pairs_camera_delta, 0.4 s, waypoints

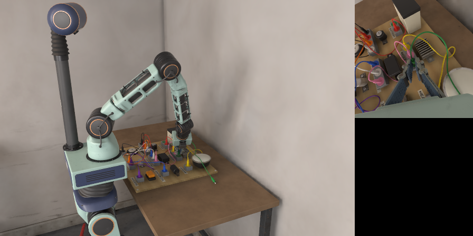R 8 179 1817, -9 52 85, 99 -7 15, 10. Base. Camera 873, -1 -94 -35

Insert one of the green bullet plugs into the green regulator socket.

position x=+0 y=+14 z=+5 rotation rx=+0.0 ry=+0.1 rz=+0.0 grip=-10 | base forward=+0 left=+0 turn_left=+0.0
